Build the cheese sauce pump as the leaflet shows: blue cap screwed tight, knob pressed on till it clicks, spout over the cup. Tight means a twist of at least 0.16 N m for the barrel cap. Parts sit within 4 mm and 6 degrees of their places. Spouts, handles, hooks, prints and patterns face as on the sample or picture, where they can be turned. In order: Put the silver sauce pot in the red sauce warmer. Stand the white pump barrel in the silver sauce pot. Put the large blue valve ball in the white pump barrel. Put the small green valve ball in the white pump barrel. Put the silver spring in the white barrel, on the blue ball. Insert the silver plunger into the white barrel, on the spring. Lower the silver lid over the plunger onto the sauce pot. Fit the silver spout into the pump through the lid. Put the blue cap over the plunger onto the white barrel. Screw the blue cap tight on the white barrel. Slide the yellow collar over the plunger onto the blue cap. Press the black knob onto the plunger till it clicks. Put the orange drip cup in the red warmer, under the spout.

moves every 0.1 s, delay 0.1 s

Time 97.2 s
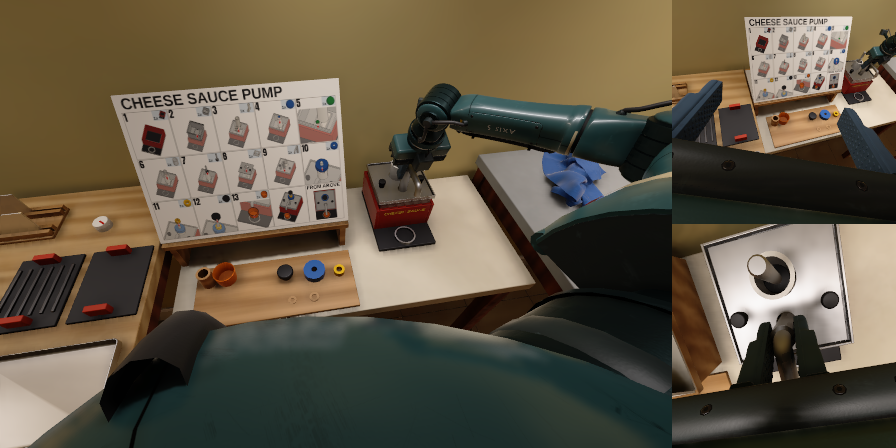C552 R542626384497596528599499516020e599557320 L405531264520540589597506476110e383582199 E475552

hold
R500500500
R500502499
R500504499
R500505499
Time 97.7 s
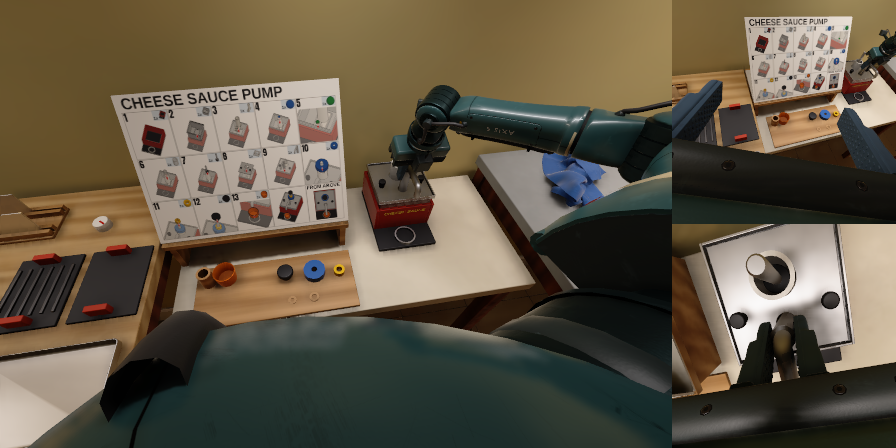C552 R542627383497596528599499516020e599557320 L405532264520540589597506476110e383582199 E475552

R501505500
R501505500
R500505500
R500506500
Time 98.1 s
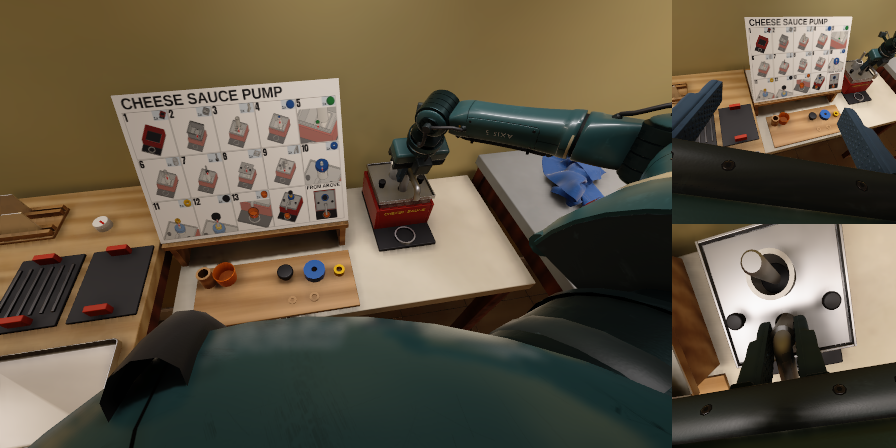C552 R542629384496596528599499516020e599558320 L405532264520540589597506476110e383582199 E475552

R500507500
R500508500
R500509500
R500509500
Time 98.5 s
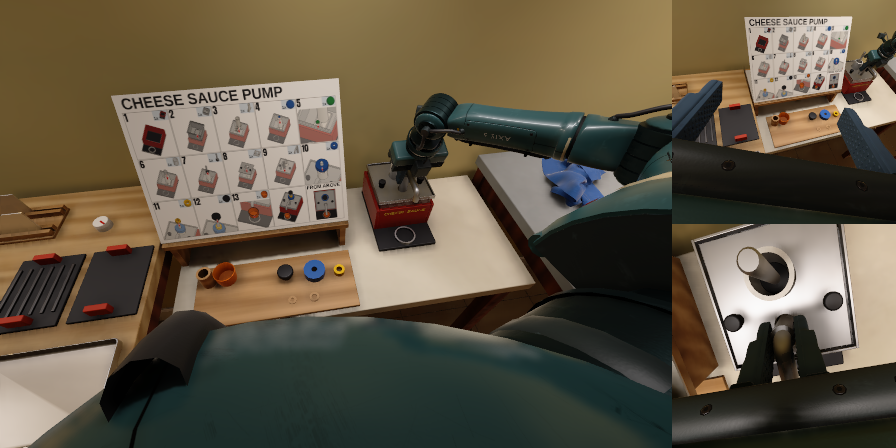C552 R542630384496596528599499515020e598558320 L405532264520540589597506476110e383582199 E475552

R500500500
hold
hold
hold
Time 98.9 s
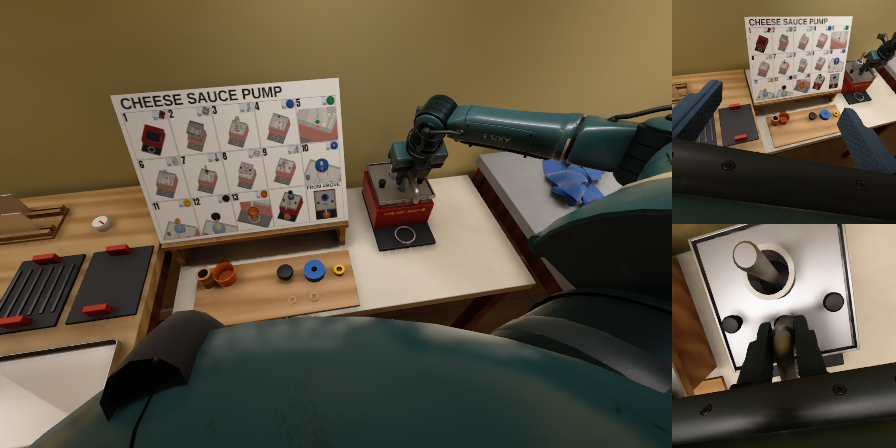C552 R542631383497596527599499516020e598559320 L405531264520540589597506476110e383582199 E475552

hold
hold
hold
R500500500
R500503500
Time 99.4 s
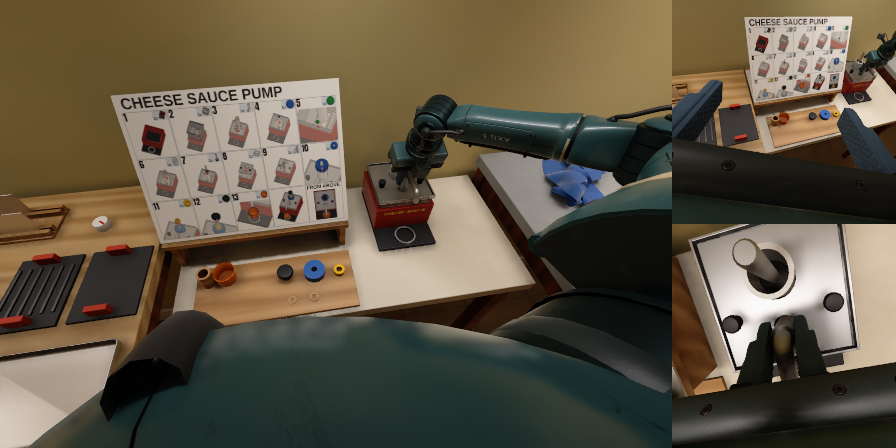C552 R542631384497596528599499516020e598559320 L405531264520540589597506476110e383582199 E475552

R500505500
R500507500
R500509500
R501511500
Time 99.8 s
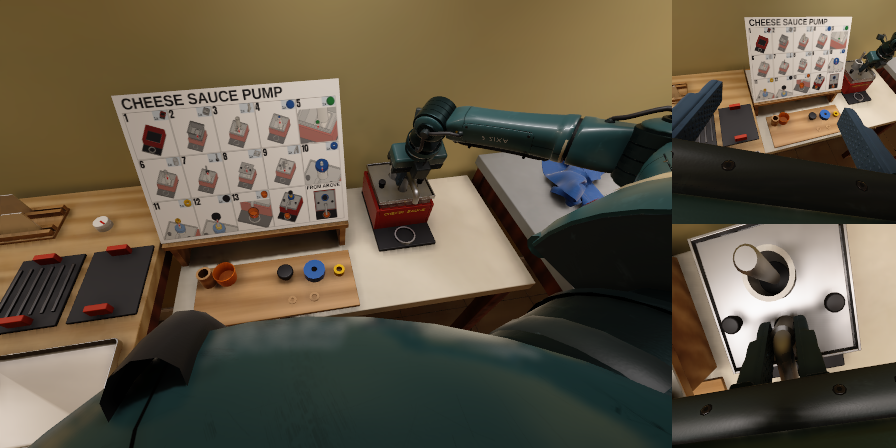C552 R542632384496596528599499516020e598559320 L405532264520540589597506476110e383582199 E475552

R501511500
R501510500
R501511500
R501514500
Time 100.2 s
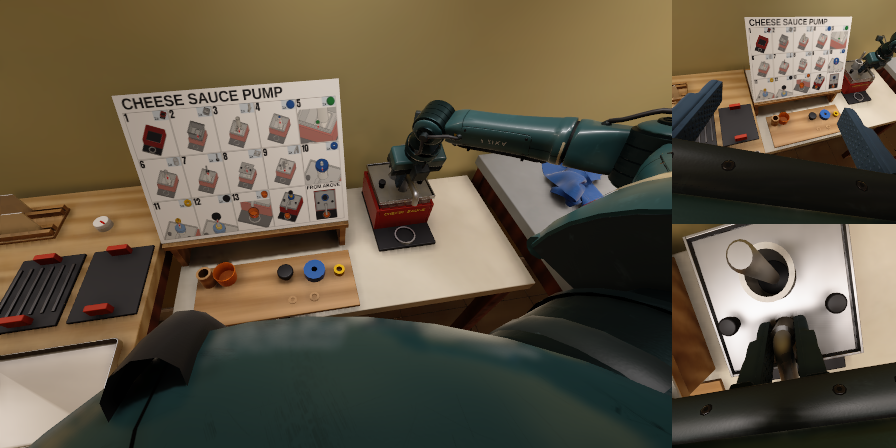C552 R542633384496596528599499516020e598560321 L405532265520540590597506476110e383582200 E475552

hold
R500502502
R500502501
hold
